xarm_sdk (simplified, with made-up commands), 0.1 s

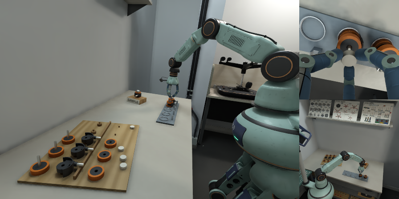R 450 -416 103, 0 0 -100, -23 -97 0, 22, tips 0 -19 146, 16 9 146, -16 9 146. Base. Camera 340 711 391, 23 -93 -29, -96 -26 9
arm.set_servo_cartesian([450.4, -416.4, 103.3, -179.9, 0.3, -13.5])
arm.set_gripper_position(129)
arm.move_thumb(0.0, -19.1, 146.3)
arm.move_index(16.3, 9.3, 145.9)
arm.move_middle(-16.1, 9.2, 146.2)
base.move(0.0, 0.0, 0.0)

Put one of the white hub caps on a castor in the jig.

arm.set_servo_cartesian([450.4, -416.5, 97.3, -179.9, 0.3, -13.5])
arm.set_gripper_position(41)
arm.move_thumb(0.0, -14.3, 144.6)
arm.move_index(10.0, 5.8, 143.0)
arm.move_middle(-9.7, 5.7, 143.2)
